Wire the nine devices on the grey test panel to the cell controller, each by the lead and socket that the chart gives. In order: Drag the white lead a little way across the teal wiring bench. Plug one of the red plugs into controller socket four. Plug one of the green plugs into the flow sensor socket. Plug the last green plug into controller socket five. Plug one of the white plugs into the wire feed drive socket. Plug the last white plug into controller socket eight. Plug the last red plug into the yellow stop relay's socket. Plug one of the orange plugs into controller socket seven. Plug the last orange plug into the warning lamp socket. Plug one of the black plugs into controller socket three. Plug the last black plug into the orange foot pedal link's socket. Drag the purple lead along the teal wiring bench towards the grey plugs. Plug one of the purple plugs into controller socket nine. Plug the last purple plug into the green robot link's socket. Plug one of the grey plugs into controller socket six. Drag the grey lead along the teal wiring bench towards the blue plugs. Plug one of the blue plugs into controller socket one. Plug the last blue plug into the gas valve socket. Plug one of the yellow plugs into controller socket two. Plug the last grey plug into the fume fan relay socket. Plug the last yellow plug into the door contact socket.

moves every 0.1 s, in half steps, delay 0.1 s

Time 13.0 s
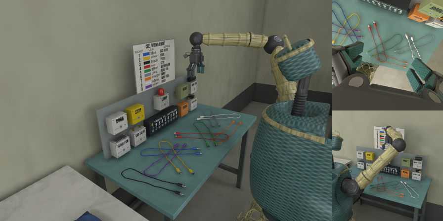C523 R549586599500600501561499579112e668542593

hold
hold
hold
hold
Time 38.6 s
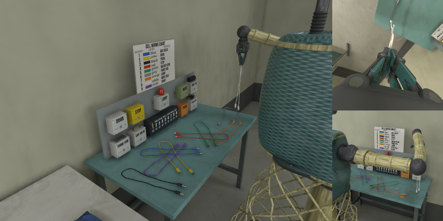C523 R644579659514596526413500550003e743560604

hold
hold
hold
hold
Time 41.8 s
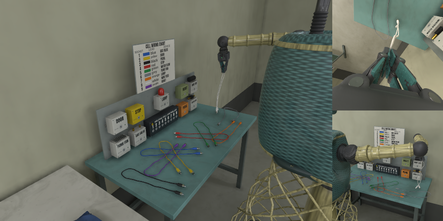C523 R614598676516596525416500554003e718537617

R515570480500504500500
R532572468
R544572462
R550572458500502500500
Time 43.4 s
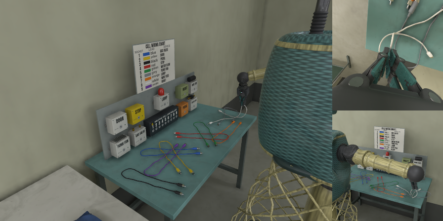C523 R651660646518595524419500559003e750569598

R530564474
R524556479
R524548479
R521542482500502500500
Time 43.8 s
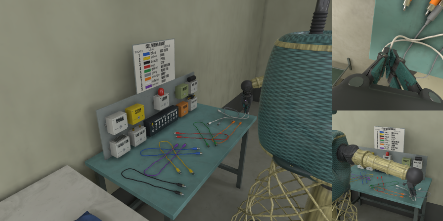C523 R658674641518595524420500560003e753571595

R518536485
R510532491
R504530493
R501520498
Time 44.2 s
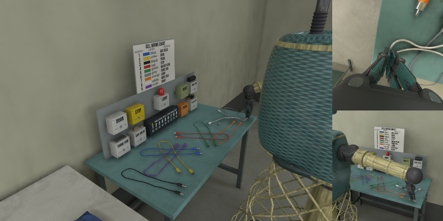C523 R661682638518595524420500560003e753571595

R500512500
R500504500
hold
R499500497
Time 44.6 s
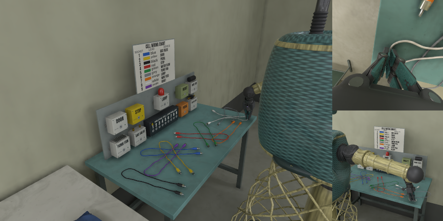C523 R661684638518595524420500560003e752570597

hold
R498500499500500500525
hold
hold
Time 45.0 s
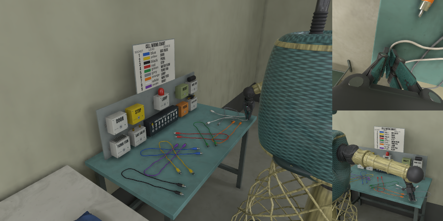C523 R661685638518595524420500560008e752570597

hold
hold
hold
hold
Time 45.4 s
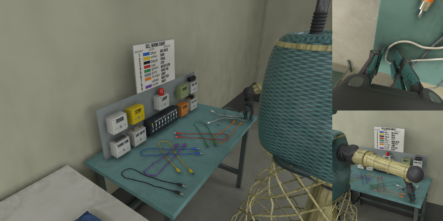C523 R661685638518595524420500560028e751570597

hold
R500500500
R501500503
R501500503
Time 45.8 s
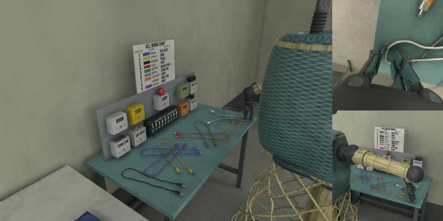C523 R661685639518595524420500560028e751570597

hold
hold
hold
hold
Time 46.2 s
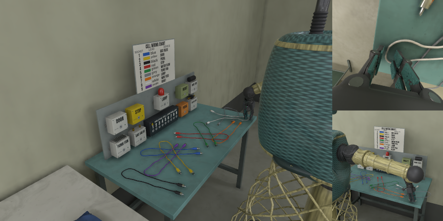C523 R661685639518595524420500560028e751570597

hold
hold
hold
hold
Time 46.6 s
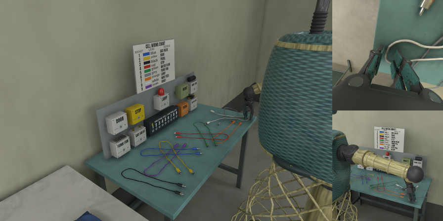C523 R661685639518595524420500560028e751570597

hold
hold
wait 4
R500490500
R498478499
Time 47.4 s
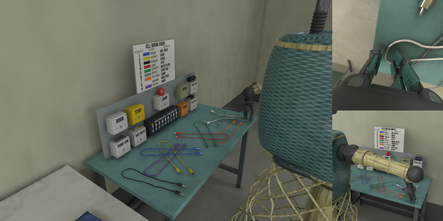C523 R661684639518595524420500560028e752570596

R493458496499502502500
R485440493497504501503
R463426485497512501500
R439424475495518503500
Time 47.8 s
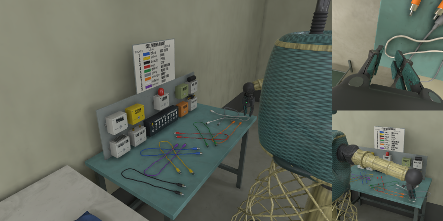C523 R659675638517596522422500562031e755573593

R414436467492522504500
R398452459492524506500
R390474457494524506500
R390490457494524506500
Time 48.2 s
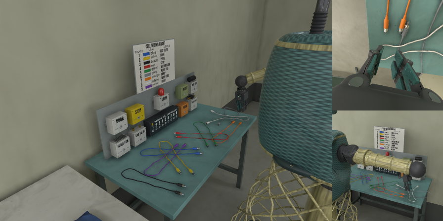C523 R640662631516597515433500574031e744565603

R386498455494524506500
R384500455493524508500e368436561
R383500452493524508500e371452550
R381500452495524509500e370464541
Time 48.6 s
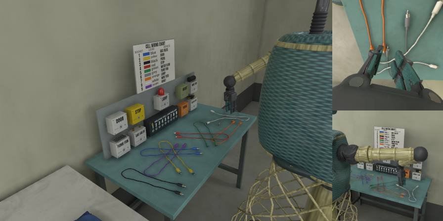C523 R616662621514599509447500585031e717548619

R379500453495524509500e373472533
R379500453494524511500e378480524
R381500452494524511500e382486517
R382500454497524509500e386494512
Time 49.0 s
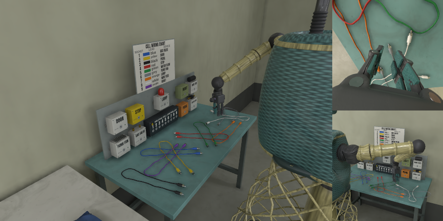C523 R590662611509600503463500593031e689541626

R381500454497524509500e390498507
R381500454498524512500e394500502
R381500452498524512500e399502498
R381500454498524512500e394508494
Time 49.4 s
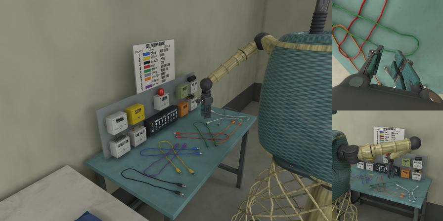C523 R565662601502600501479500598031e665540628

R381506454499524510500e396508490
R381514454499524510500e391514485
R388530456499520510500e396528482
R397540461499518508500e401532480
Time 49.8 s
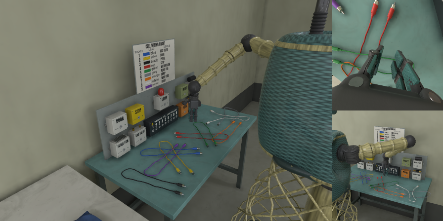C523 R540664592496600500497500600031e641542625

R418546468499516508500e417530478
R437544475502512507500e437530481
R460532482e460528489
R476520490501504504500e473518491
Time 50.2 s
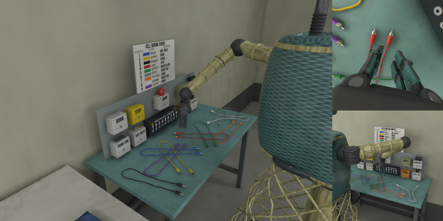C523 R523674585492600501506500600031e622550620

R489512494e487506496
R497506497e494504498
hold
hold
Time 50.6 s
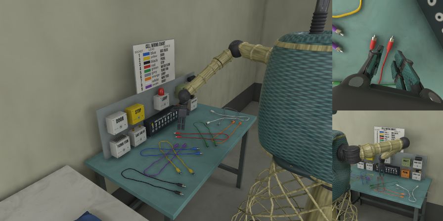C523 R521675584490600501508500600031e620550620

R500500500500500500500
hold
R500504500
R500512500
R498526499500502500500
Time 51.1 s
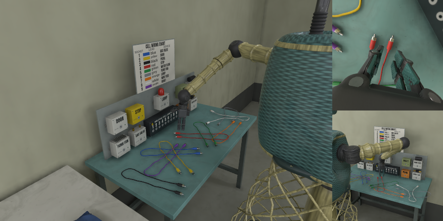C523 R521676585490600501508500600031e620550620

R497542501e487528496
R499548502e488534498
R502540501e491528497
R500522500e494514498
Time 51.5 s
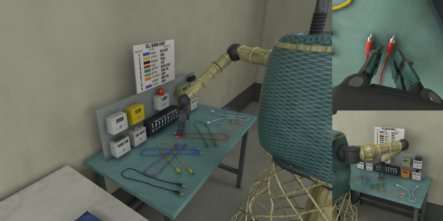C523 R521685585490600501509500600031e617556619

hold
R498502499
hold
R498502499500500500469
hold
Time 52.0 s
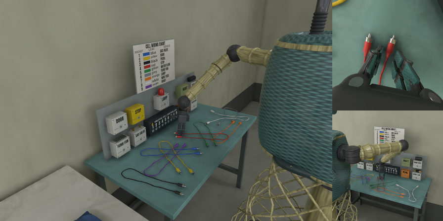C523 R521686585491600501508500600031e617557619

hold
hold
hold
hold
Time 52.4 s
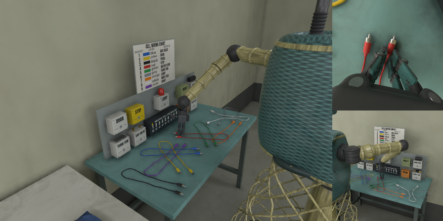C523 R521686585491600501508500600014e617557619

hold
hold
hold
hold
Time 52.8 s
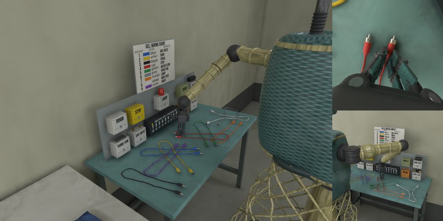C523 R521686585490600501508500600014e617557619

hold
hold
hold
hold
